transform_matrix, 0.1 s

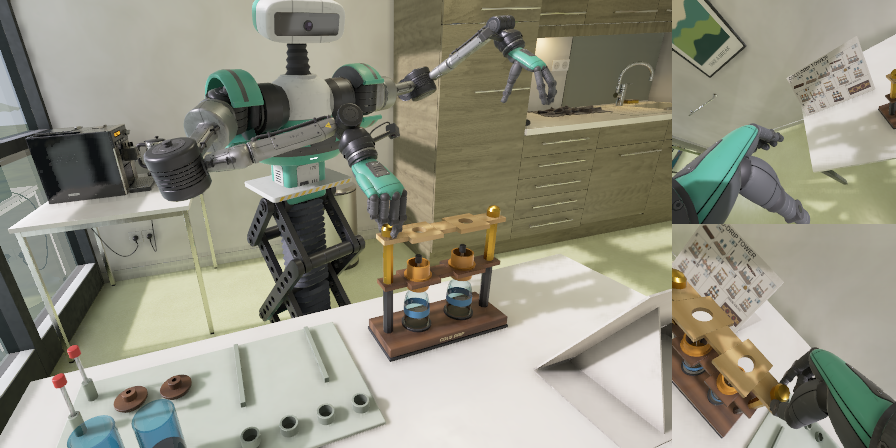R 474 -112 1017, 0 0 -100, 100 -9 0, 10, tips 17 29 125, 15 64 125, 7 44 70, -10 40 62, -22 40 56. L 410 489 1205, 0 0 -100, -100 1 0, 96, tips 15 12 123, 21 -106 124, 4 -106 125, -13 -107 122, -28 -104 102. Base. Camera 952 -597 1309, -74 55 -38, 62 79 -5
right matrix: 0.091 0.996 -0.002 0.474 0.996 -0.091 -0.001 -0.112 -0.001 -0.002 -1.000 1.017; gripper: 0.010; thumb: 0.017 0.029 0.125; index: 0.015 0.064 0.125; middle: 0.007 0.044 0.070; ring: -0.010 0.040 0.062; little: -0.022 0.040 0.056
left matrix: -0.008 -1.000 -0.005 0.410 -1.000 0.008 0.000 0.489 0.000 0.005 -1.000 1.205; gripper: 0.096; thumb: 0.015 0.012 0.123; index: 0.021 -0.106 0.124; middle: 0.004 -0.106 0.125; ring: -0.013 -0.107 0.122; little: -0.028 -0.104 0.102
base: 0.000 0.000 0.000

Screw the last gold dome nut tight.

right matrix: 0.092 0.996 -0.003 0.473 0.996 -0.092 -0.001 -0.112 -0.001 -0.003 -1.000 1.017; gripper: 0.011; thumb: 0.016 0.026 0.124; index: 0.014 0.068 0.125; middle: 0.006 0.044 0.070; little: -0.022 0.040 0.055
